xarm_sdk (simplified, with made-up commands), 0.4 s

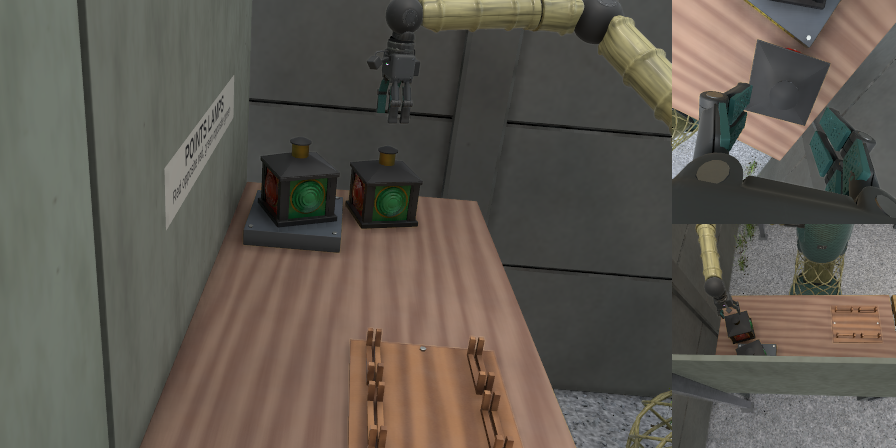R 796 -454 1125, 1 1 -100, 40 -92 0, 78. Base. Camera 718 1209 1572, 10 -90 -41, -99 -15 8
arm.set_servo_cartesian([795.6, -453.7, 1125.5, -179.8, -0.4, 23.4])
arm.set_gripper_position(591)
base.move(0.0, 0.0, 0.0)

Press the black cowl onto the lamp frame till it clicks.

finish()
